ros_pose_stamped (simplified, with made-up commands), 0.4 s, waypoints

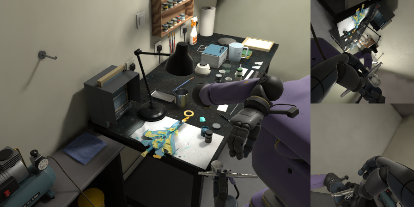R 533 57 413, 42 37 -83, 85 15 50, 26, tips 17 19 105, 26 61 106, 7 61 106. L 580 57 345, -23 -46 86, 45 73 51, 4, tips 17 -30 105, 26 -50 106, 7 -50 107. Camera 905 391 891, -32 -75 -58, -91 40 -2
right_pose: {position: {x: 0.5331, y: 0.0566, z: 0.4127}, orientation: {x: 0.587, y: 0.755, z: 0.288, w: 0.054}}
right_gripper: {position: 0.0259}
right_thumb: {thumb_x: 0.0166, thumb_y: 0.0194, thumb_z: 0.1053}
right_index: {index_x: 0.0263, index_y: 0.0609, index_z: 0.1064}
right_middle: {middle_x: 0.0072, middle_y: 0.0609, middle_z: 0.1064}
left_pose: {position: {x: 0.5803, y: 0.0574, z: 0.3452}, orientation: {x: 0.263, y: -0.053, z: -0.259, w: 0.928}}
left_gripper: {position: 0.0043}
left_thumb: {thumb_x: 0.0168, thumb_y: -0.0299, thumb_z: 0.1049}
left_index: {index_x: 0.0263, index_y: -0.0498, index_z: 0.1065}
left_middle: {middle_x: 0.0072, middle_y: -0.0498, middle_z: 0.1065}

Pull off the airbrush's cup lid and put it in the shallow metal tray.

right_pose: {position: {x: 0.5566, y: 0.0498, z: 0.4174}, orientation: {x: 0.648, y: 0.745, z: 0.154, w: 0.021}}
right_gripper: {position: 0.0257}
right_thumb: {thumb_x: 0.0164, thumb_y: 0.0196, thumb_z: 0.1053}
right_index: {index_x: 0.0263, index_y: 0.0608, index_z: 0.1064}
right_middle: {middle_x: 0.0072, middle_y: 0.0608, middle_z: 0.1064}
left_pose: {position: {x: 0.5803, y: 0.0571, z: 0.3455}, orientation: {x: 0.263, y: -0.053, z: -0.259, w: 0.928}}
left_gripper: {position: 0.0000}
left_thumb: {thumb_x: 0.0218, thumb_y: -0.0646, thumb_z: 0.0853}
left_index: {index_x: 0.0263, index_y: -0.0254, index_z: 0.0907}
left_middle: {middle_x: 0.0072, middle_y: -0.0354, middle_z: 0.0997}
